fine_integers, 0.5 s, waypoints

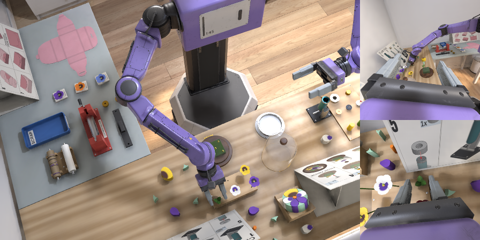R 700 -247 862, 62 5 -78, 8 -100 0, 46. L 501 137 1140, 7 -100 -7, -94 -4 -34, 94. Base. Camera 1009 -376 2332, -41 6 -91, 32 94 -8
69980,-24683,86166,-29375,-1178,-10281,4612,50053,13742,114041,11264,-14974,14611,9400,0,0,0

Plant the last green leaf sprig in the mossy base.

69961,-24701,86127,-29374,-1179,-10303,1913,50026,13744,114059,11259,-14974,14613,9400,-71,0,0
